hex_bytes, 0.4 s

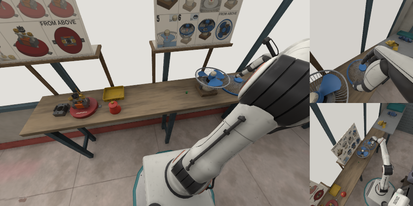R 554 415 594, -30 88 37, 76 -1 65, 54, tips 21 15 177, 22 118 178, 9 62 105, -14 57 94, -30 55 85. Base. Camera 1369, 0 77 63, 100 0 0

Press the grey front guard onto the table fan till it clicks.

5D9B5A9DA90D9916E99B6800800800800800800800800800800800800800800800800800800
